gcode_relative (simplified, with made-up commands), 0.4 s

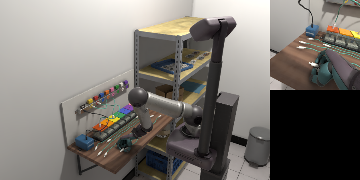R 446 154 857, -1 47 -88, 100 2 0, 11, tips 18 28 106, 17 65 108, 6 43 74, -10 40 66, -22 39 59. Base. Camera -328 1153 1854, 51 -76 -41, -83 -56 0

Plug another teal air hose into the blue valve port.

G91 G1 X0.0 Y0.0 Z0.0 A0.0 B0.0 C0.0 S3.5
M100 (thumb) 1.2 5.2 -0.5
M100 (index) 1.8 -8.0 -1.4
